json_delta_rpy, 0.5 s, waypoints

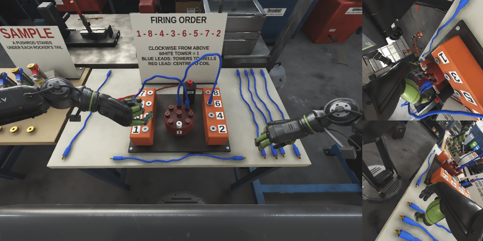R 309 -320 911, 1 -1 -100, 0 100 -1, 40, tips 15 19 124, 24 74 125, 6 74 125, -10 40 66, -21 39 59. L 402 128 1021, 65 -64 -42, 76 61 25, 46, tips 15 -16 125, 24 -77 126, 6 -78 125, -10 -40 66, -22 -39 60. Base. Head 0 57. Camera 91 0 1428, 54 0 -84, 0 -100 0

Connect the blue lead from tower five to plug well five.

{"right": {"position": {"x": 0.3, "y": 0.2, "z": 0.0}, "thumb": {"thumb_x": 0.0, "thumb_y": 0.3, "thumb_z": -0.2}, "index": {"index_x": 0.2, "index_y": 0.6, "index_z": -0.4}, "middle": {"middle_x": 0.0, "middle_y": -0.1, "middle_z": 0.0}, "ring": {"ring_x": -0.1, "ring_y": -0.1, "ring_z": 0.0}, "little": {"little_x": 0.3, "little_y": 0.0, "little_z": 0.0}}, "left": {"position": {"x": 32.8, "y": 167.3, "z": -61.8}, "rotation": {"roll": 2.2, "pitch": 2.5, "yaw": -13.7}, "thumb": {"thumb_x": -0.3, "thumb_y": 0.3, "thumb_z": 0.0}, "middle": {"middle_x": -0.1, "middle_y": -0.3, "middle_z": -0.7}, "little": {"little_x": 0.1, "little_y": 0.0, "little_z": 0.1}}}
